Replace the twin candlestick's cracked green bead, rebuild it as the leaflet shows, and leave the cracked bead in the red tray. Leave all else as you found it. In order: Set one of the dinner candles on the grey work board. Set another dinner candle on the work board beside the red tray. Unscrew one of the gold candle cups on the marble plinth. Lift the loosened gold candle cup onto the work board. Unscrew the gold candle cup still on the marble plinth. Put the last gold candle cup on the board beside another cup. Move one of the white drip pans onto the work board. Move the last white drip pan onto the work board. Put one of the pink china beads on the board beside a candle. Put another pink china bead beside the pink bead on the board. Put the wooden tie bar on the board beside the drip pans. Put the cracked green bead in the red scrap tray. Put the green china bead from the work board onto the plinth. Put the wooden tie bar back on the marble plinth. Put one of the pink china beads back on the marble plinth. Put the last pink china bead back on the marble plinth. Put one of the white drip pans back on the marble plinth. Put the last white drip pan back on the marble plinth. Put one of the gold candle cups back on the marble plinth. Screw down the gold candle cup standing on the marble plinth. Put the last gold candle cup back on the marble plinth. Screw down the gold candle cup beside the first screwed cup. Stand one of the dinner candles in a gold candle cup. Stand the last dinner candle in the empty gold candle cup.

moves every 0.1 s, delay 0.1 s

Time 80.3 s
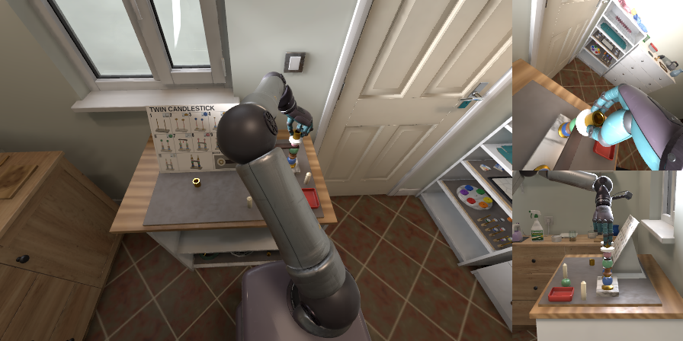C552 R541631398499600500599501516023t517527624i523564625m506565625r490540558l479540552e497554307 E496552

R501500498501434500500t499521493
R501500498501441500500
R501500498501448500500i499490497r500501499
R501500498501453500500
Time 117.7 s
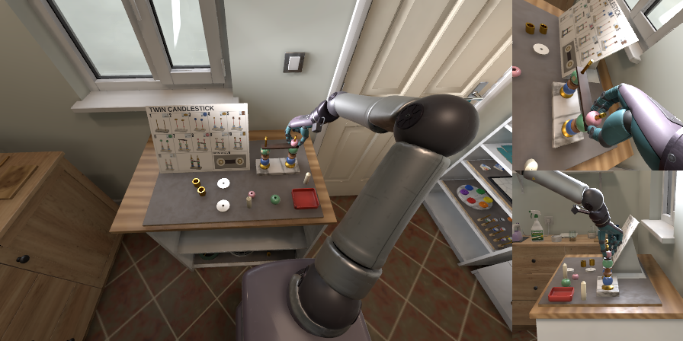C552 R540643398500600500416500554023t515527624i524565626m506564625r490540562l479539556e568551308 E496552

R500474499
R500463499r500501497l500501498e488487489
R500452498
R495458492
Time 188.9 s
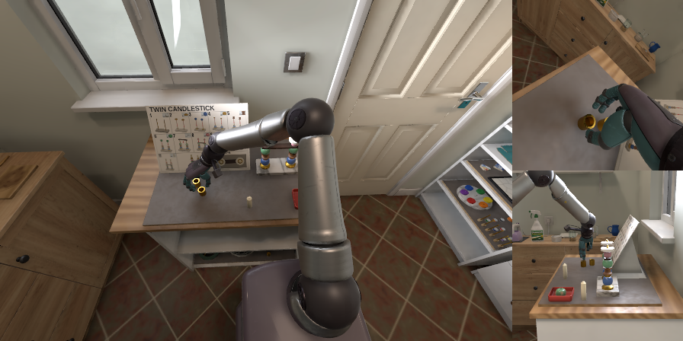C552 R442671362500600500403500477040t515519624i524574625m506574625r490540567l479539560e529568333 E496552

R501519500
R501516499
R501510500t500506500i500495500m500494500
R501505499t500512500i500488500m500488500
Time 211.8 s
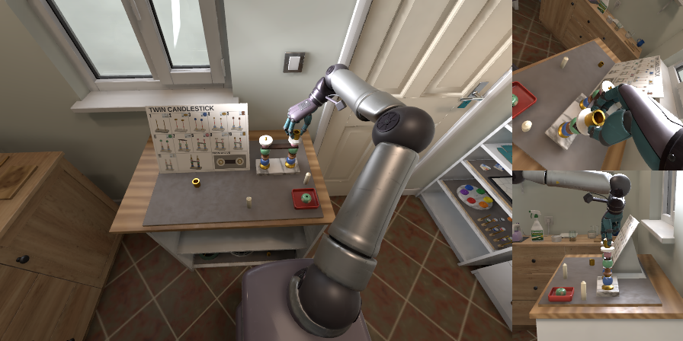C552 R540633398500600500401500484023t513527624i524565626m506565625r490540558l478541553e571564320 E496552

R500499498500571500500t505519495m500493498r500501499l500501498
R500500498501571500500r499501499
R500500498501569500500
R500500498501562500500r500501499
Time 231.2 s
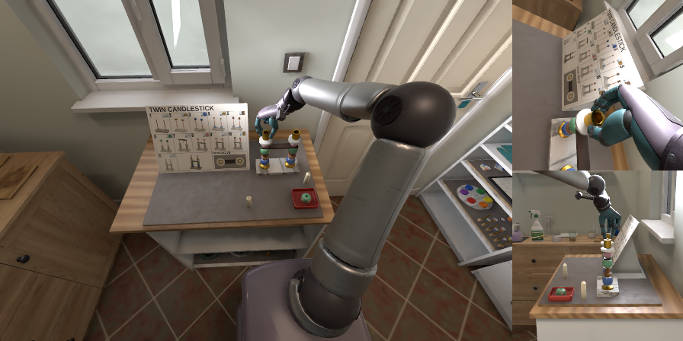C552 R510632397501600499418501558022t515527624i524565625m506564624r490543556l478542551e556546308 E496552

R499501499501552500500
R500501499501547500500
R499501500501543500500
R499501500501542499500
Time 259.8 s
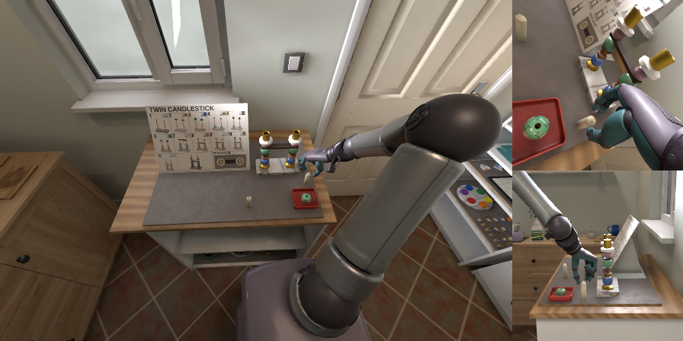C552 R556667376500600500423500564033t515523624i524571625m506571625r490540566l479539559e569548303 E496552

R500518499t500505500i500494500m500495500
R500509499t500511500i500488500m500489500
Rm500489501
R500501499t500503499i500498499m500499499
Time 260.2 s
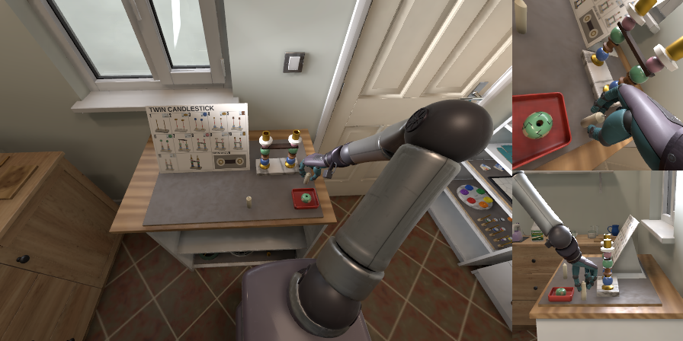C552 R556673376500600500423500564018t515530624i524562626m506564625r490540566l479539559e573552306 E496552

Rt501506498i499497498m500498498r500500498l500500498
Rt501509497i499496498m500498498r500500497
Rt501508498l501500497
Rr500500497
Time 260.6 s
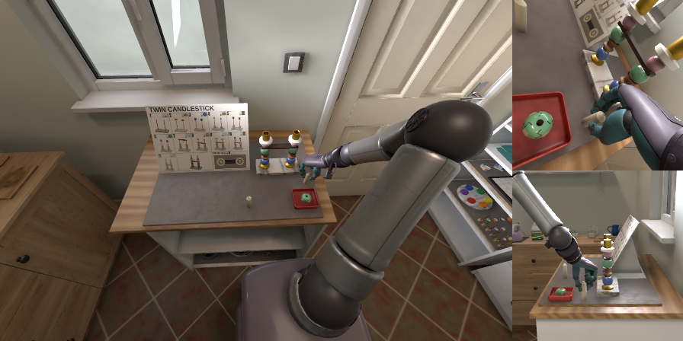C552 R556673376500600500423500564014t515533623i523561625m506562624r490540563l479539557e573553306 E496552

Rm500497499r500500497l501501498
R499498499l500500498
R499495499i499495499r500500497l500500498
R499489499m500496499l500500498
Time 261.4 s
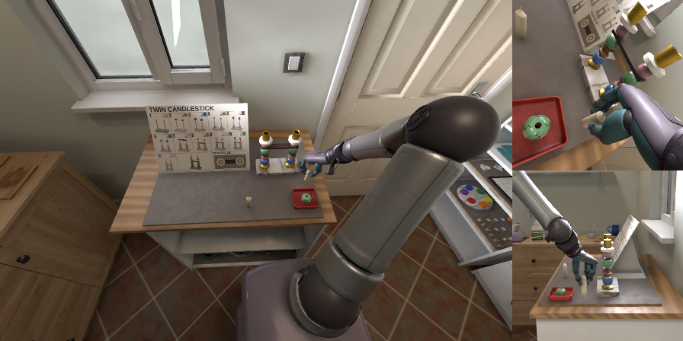C552 R555666376500600500423500564013t515533623i523561625m507562625r490541557l479540552e570549304 E496552

R497434503500497500500
R495428506500496500500
R492426510500496500500t500509498i499494498m499495498r500502499l500501499
R489427515500496500500
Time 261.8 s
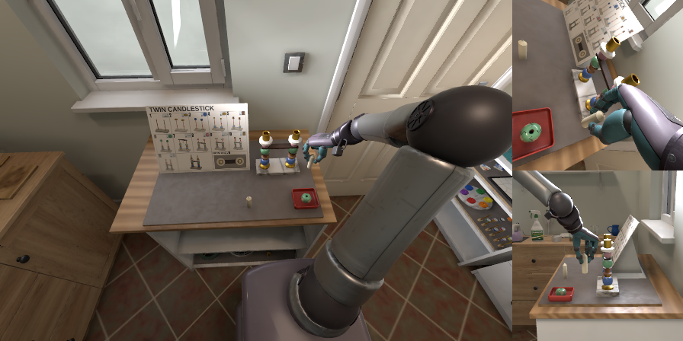C552 R554643378500600500421500561013t515533623i524561625m507562625r490542557l478541551e562541295 E496552

R485429520500496500500
R479435527500495500500
R473443536500495500500
R471462539500496500500
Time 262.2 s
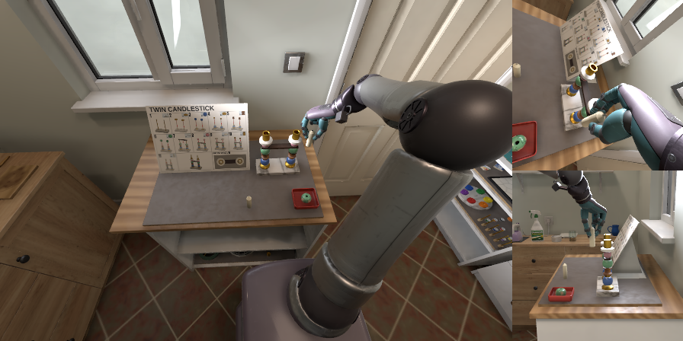C552 R549620386500600500418500557013t514533624i524560625m506561624r490543556l478542551e556537292 E496552

R473486537
R480503526500498501500
R489506514
hold
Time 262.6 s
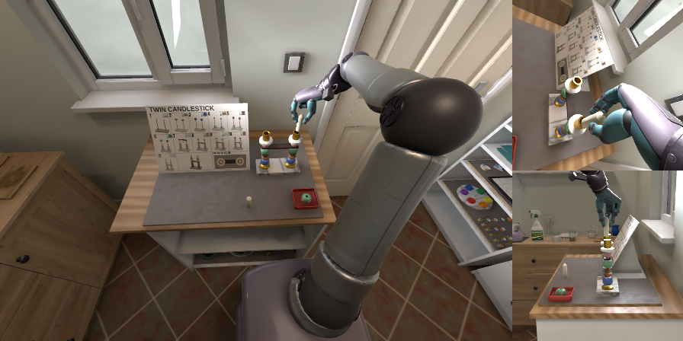C552 R540615397500600500416500554013t514533624i524560625m506561624r490543556l478542551e555541300 E496552

hold
Rt502510497
hold
hold
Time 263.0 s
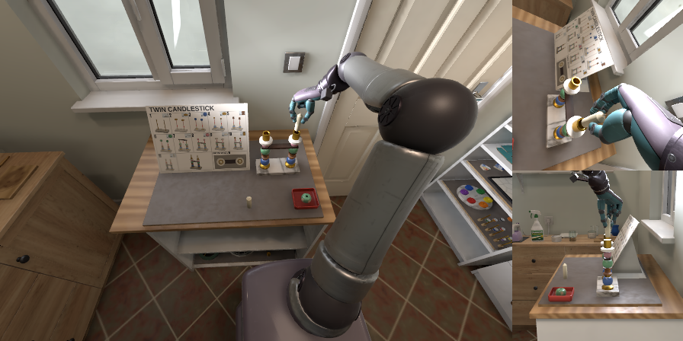C552 R540615398500600500416500554013t515533624i524560625m506561624r490543556l478542551e555542301 E496552

hold
R501502498
R501504497
R501507497
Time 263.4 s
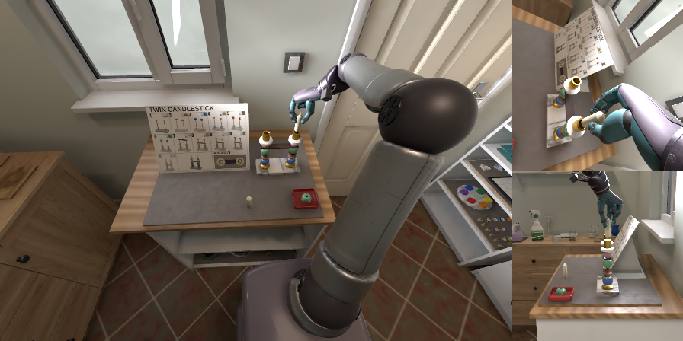C552 R540615398500600500416500554012t515533624i524560625m506561624r490543556l478542551e555542301 E496552

R501508498
R501509498499500500500
R500509498
R500509498
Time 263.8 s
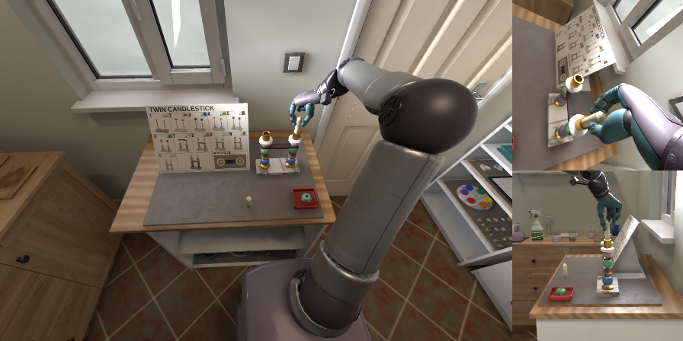C552 R540618397500600500416500554012t515533624i524560625m506561624r490543556l478542551e555542302 E496552

R500509499
R501507499e497501503
R501504499
R500502499
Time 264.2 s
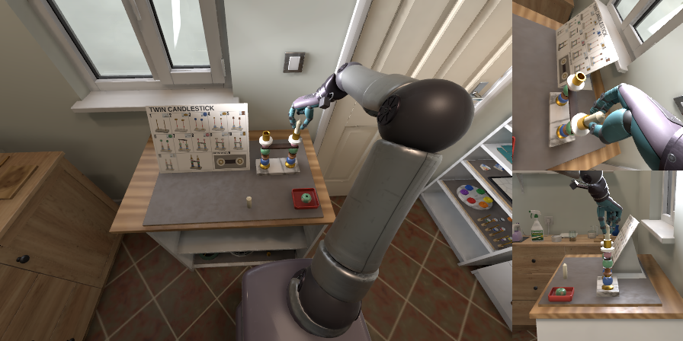C552 R540622397500600499416500554012t515533624i524560625m506561624r490543556l478542551e555543303 E496552

hold
hold
R500499499t501507498i499496499m500496499
R500496499t500502500i500499500m500499500
R500490498t500499500i500501500m500501500
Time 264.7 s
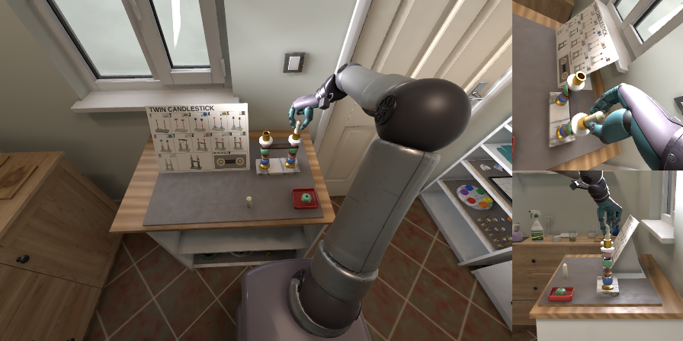C552 R540622397500600499416500554013t515533624i524560625m506561624r490543556l478542551e555543303 E496552

R501481498501500500500t500497500i500503500m500503500
R501470499t500495500i500505500m500505500
R499464497t500491500i500510500m500509500r500498504l501498503
R489468487501499500500t500493500i500507500m500506500r500499503l500499503
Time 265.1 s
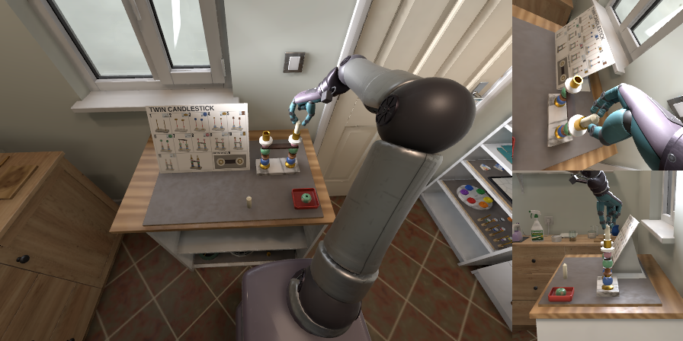C552 R540615397500600500416500554021t514528624i524565625m506565625r490543556l478542551e554542301 E496552

R477479474500496500500r500498507l501498506
R465502460500492500500m500501501r500499504l500499504
R458524452500489500500r500500504
R455540449500487500500r500500502l500500502
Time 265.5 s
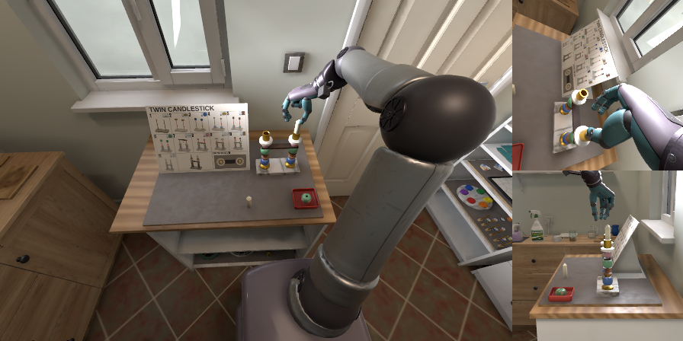C552 R532610388500600500413500549033t514523624i524570625m506571625r490541562l478540557e551537294 E496552

R455547449500485500500r500500502
R456550450500484500500r500500502l501500502
R457552451500484500500r500500502
R457553451500484500500r500499501
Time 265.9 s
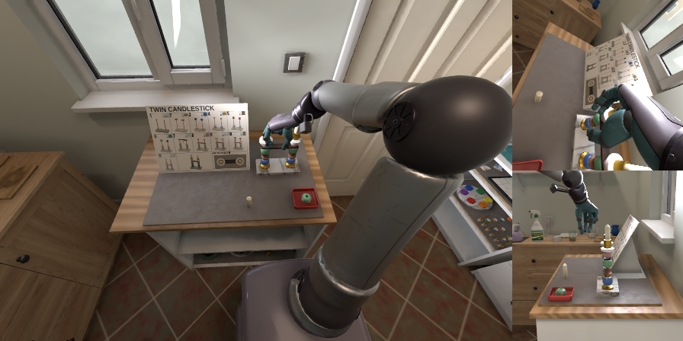C552 R516626372500600500405500533033t514523624i524570625m506571626r490541565l479540559e547534288 E496552

R458554452500484500500r500499501
R459555453500485500500
R461555455500486500500
R467551461500489500500
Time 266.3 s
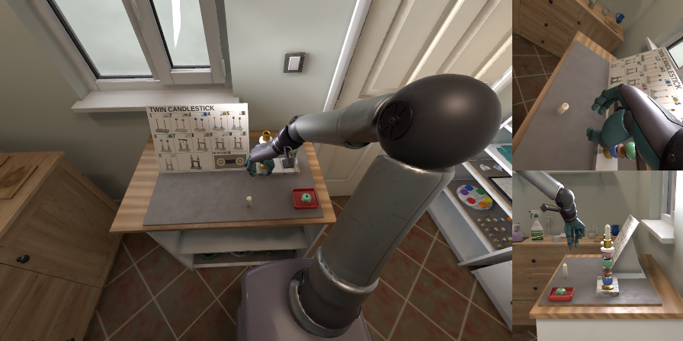C552 R502646356500600500401500515033t514523624i524570625m506571626r490540566l479540559e547535291 E496552

R474543469500492500500
R485527480
R493513490
hold
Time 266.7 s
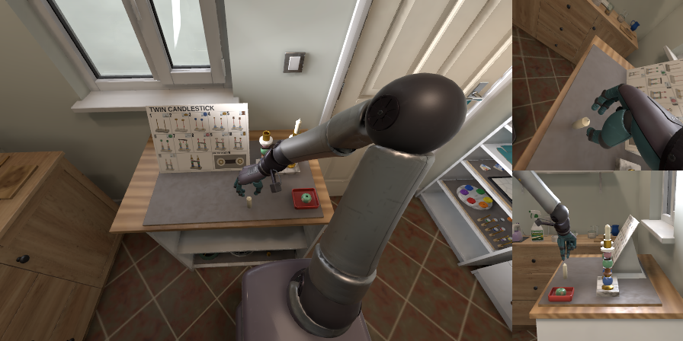C552 R493659346501600500400501505033t514523624i524570625m506571626r490540566l479540559e548539299 E496552

hold
hold
R501508500
R502518501
R502528501
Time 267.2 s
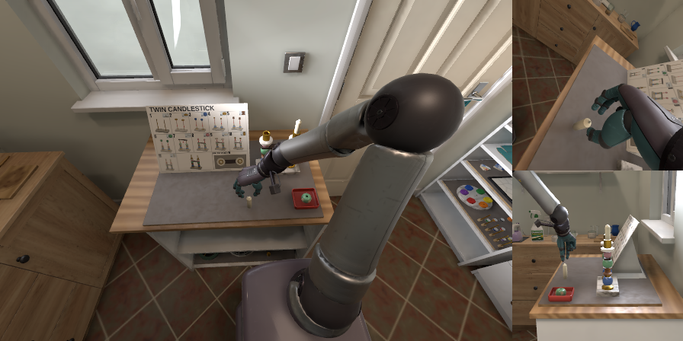C552 R493660346500600500400500505033t514523624i524570625m506571626r490540566l479540559e549540301 E496552

R502532501
R501527500
R501518499t501505500i499494500m500494500
R501509499t501511500i499488500m500488500
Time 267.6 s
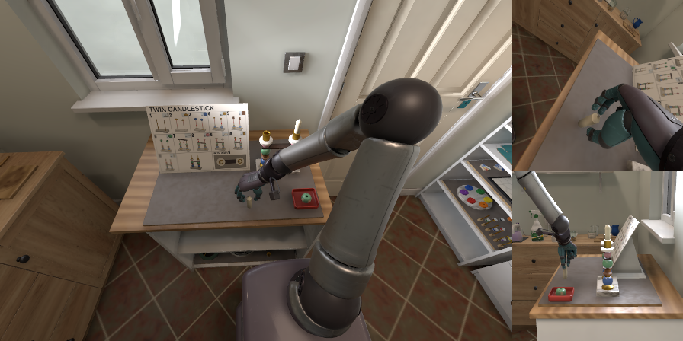C552 R493670346500600500400500506033t514523624i524570625m506571626r490540566l479540559e552546309 E496552

R500504498t500511501i500492500m501492500
R500501499t500503500i500494499m500494499
Ri500498499m500498499
Rt501503498i499496499m500497499r500500499
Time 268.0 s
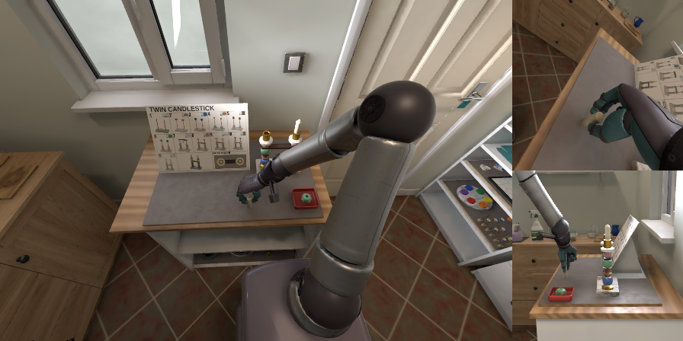C552 R493673346500600500400500506015t515531625i524561626m506561626r490540566l479540559e553548312 E496552

Rt501510497i499496499m500496498r500500497l500500498
Rt501512497i499495499
Rt501510497m500496498r500500497l501500497
R501498499t501510497i499494498m500495498r500500497
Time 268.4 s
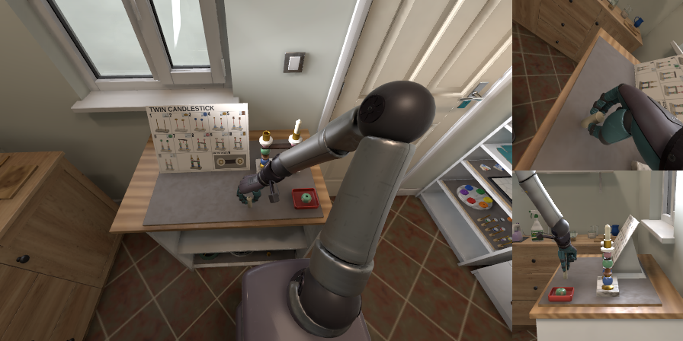C552 R493673346500600500400500506013t515532624i524560625m506560625r490540564l479540558e553548312 E496552

R501495499i499493498r500500497l501501498
R501489499r500500497l500500498
R501481499
R502471504i499494498r500501497l500500498
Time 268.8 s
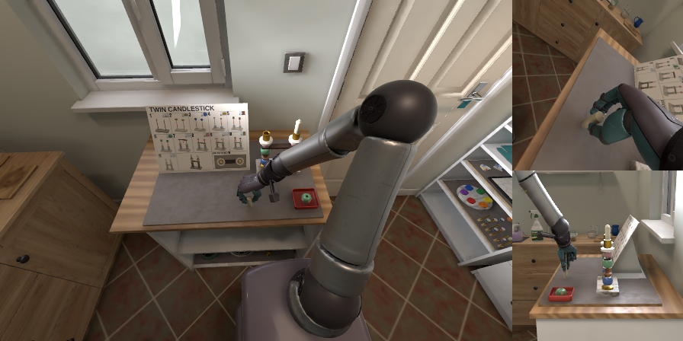C552 R493672346500600500400500506013t515532624i524560625m506560625r490540561l479540555e553547310 E496552

R505461513500502500500e486480472
R509453524500506500500e485480469
R512446533500510500500r500501498l500501498
R514442539500513501500
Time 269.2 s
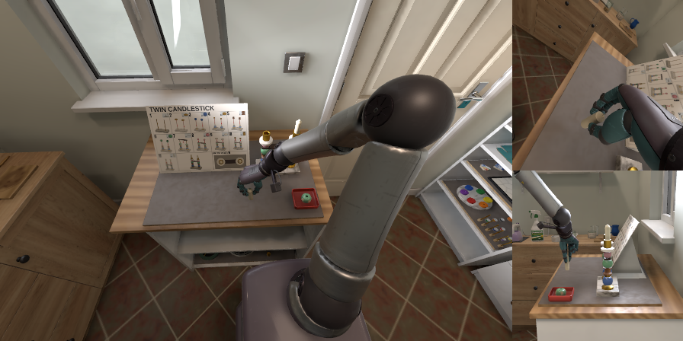C552 R495660350501600500400500508013t515532624i524560625m506559625r490541558l479540553e549541302 E496552

R515440543500514501500
R517440545500515500500m500496499r499501499l500501499
R517441546500515500500
R517442547500516500500
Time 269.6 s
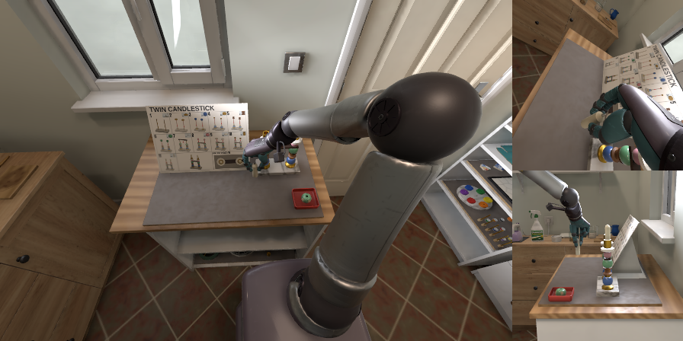C552 R499640365500600500403500524013t515532624i524560625m507559625r490542556l478541551e545536293 E496552

R517443548500516500500
R517446549500516500500
R519451551500515500500
R518467547500513500500
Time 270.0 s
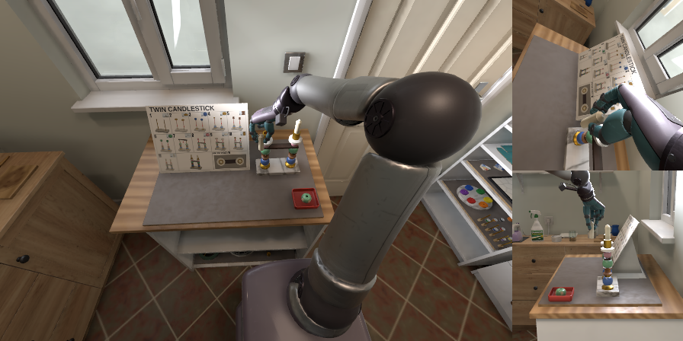C552 R505620382500600500409500542013t515532624i524560625m507560625r490542556l478542551e544536292 E496552

R514491536500510500500
R509506522
R504508510501503500500
hold
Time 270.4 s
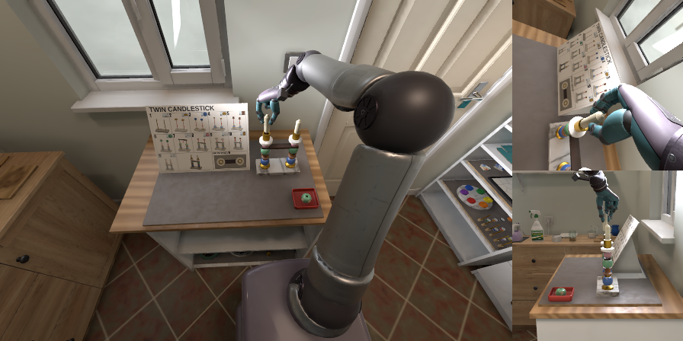C552 R510614395500600499415500553013t515532624i524560625m507560625r490542556l478542551e544539299 E496552

hold
hold
hold
R500502499
R500505499500500501500
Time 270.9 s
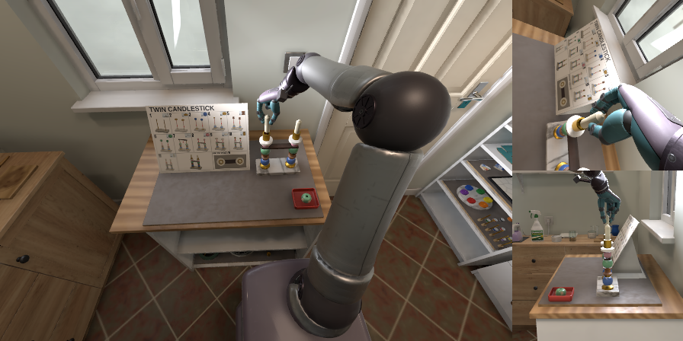C552 R510615396500600500416500554013t515532624i524560625m507560625r490542556l478542551e544539300 E496552

R499508499
R500509499
R500509499
R501508499
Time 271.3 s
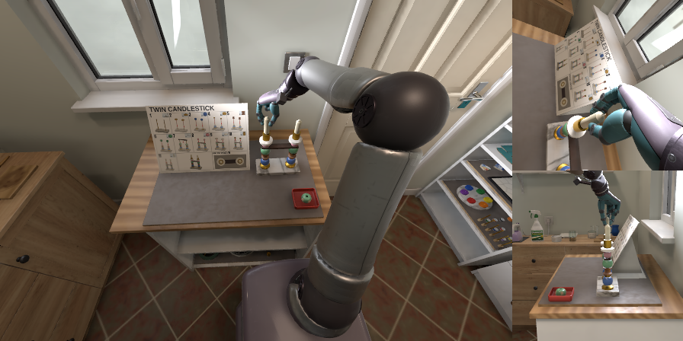C552 R510617396499600500416499554013t515532624i524560625m507560625r490542556l478542551e545540301 E496552

R501508499
R501509499
R501507499
R501505499
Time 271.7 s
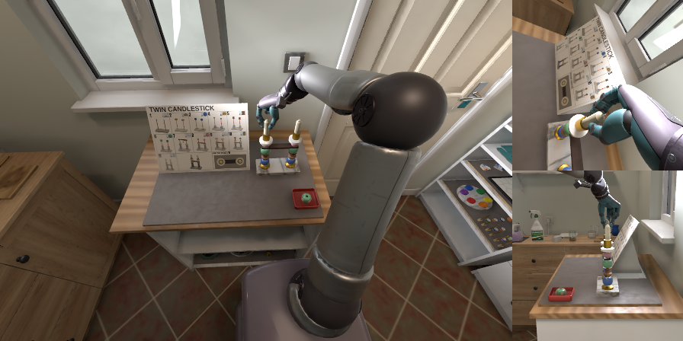C552 R510620397499600500416499554013t515532624i524560625m507560625r490542556l478542551e545540302 E496552

Rt502510497r500501500
hold
hold
R500500499
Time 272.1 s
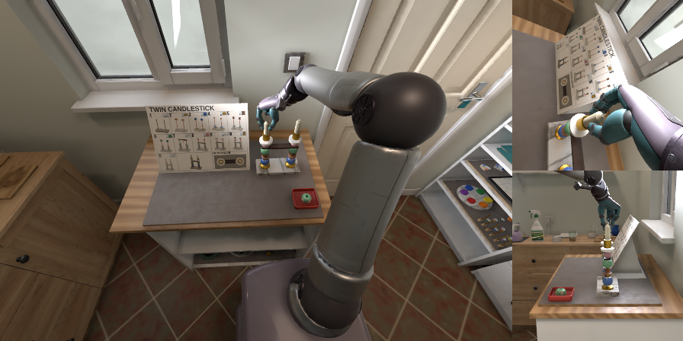C552 R510622397499600500416499554013t516532624i524560625m507559625r490543556l478542551e545540302 E496552

Rt501508498i499495499m499497499
R500499498t500503500i500498500m500499500
R500496498t500499500i500501500m500501500
R501490499t500497500i500503500m501503500
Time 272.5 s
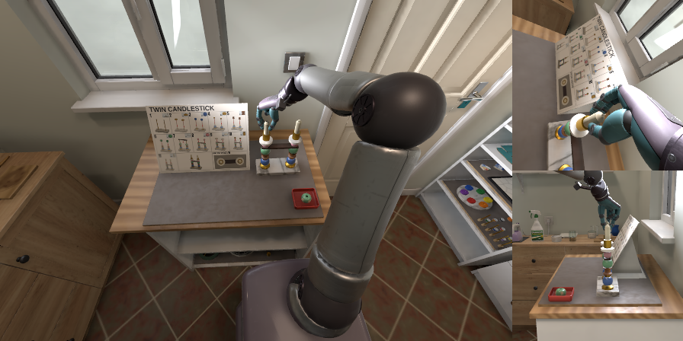C552 R510621396499600500416499554014t515531624i524560626m506560626r490543556l478542551e545540302 E496552

R501482499t500495500i500505500m500505500
R501471499500500499500t500491500i500511500m500511500r500498504l500498504
R502463496t500495500i500508500m500509500r500499504l500499503
R511463484500501499500m500505500r500498507l501498506
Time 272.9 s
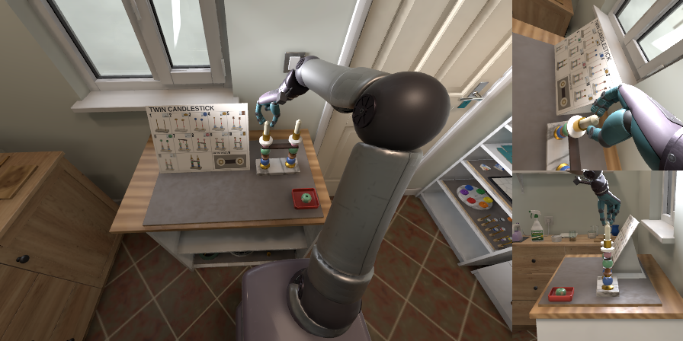C552 R510615396500600500416500554029t515524624i524568626m507568625r490542558l478541553e545539300 E496552

R522468470500502500500t500497500i500504500m500504500l501500503
R534477454500505500500t500485501i500515500m500515500r500500503l500500503
R541484445500507500500t500473501i500526500m500526500r500500502l500500502
R544490440500508500500t500469498i500530498m500531499r500500502
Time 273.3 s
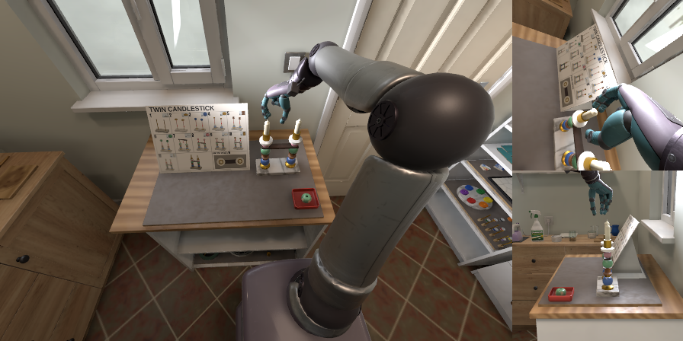C552 R518605386500600500418500557051t515514625i524580626m507580626r490541564l478540557e544535289 E496552

R545493438500508500500
R545496438499509500500r500500501l501500501
R545498438499509500500r500500501
R545500438499509500500t500499500l500499501
